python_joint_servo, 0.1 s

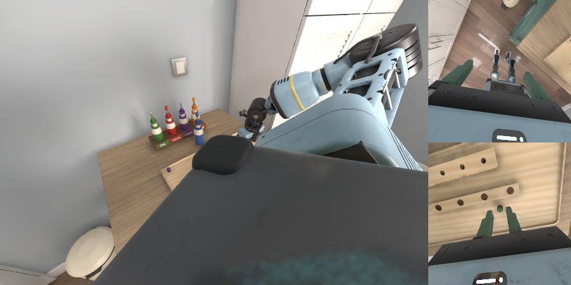R joints 51 118 -75 119 -91 43 31, 219 -588 936, 12 -5 -99, -41 -91 0, 28. L joints 125 32 -68 110 120 -113 87, 341 132 1274, 0 0 -100, 0 -100 0, 110. Torso joints 489. Base. Head -60 42. Camera 92 -73 1420, 37 -64 -67, -87 -50 0
right.servo_j([0.898, 2.052, -1.315, 2.083, -1.580, 0.757, 0.544])
right.gripper.move(0.028)
left.servo_j([2.186, 0.565, -1.192, 1.912, 2.096, -1.974, 1.519])
left.gripper.move(0.110)
torso.move(0.489)
base.move(0.000, 0.000, 0.000)
head.move(-1.049, 0.732)

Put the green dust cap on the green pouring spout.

right.servo_j([0.891, 2.039, -1.324, 2.077, -1.594, 0.745, 0.553])
